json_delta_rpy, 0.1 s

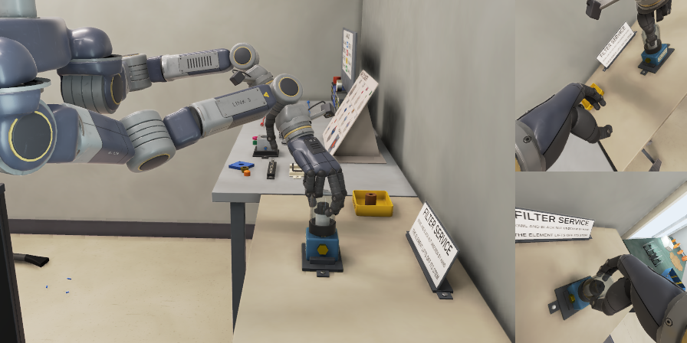R 546 111 118, 0 0 -100, 56 -83 0, 42, tips 15 18 124, 24 76 125, 6 75 125, -10 43 56, -22 42 51. L 489 391 172, 0 0 -100, -91 42 0, 40, tips 15 -19 124, 24 -75 125, 6 -74 125, -10 -41 65, -22 -39 59. Base. Camera 401 -905 491, 2 96 -28, 100 -2 -1

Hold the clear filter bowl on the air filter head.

{"right": {"rotation": {"roll": -0.1, "pitch": 0.0, "yaw": -2.9}, "grip": 0.31, "thumb": {"thumb_x": -0.6, "thumb_y": -8.2, "thumb_z": 1.5}, "index": {"index_x": 0.5, "index_y": 5.0, "index_z": 0.5}, "middle": {"middle_x": 0.0, "middle_y": 5.0, "middle_z": 1.0}, "ring": {"ring_x": 0.0, "ring_y": -1.5, "ring_z": 0.8}}}
